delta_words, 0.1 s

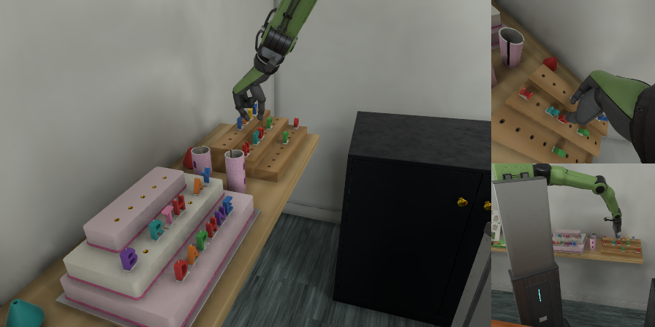R 5 351 911, 17 98 7, -92 13 37, 11, tips 15 28 125, 15 65 126, 7 43 74, -10 40 66. Base. Camera 478, -2 48 88, 100 4 0

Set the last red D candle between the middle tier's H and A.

R right 0 tipaway 0 open 1t500500500i500500500m500500499r500500499 B500500497
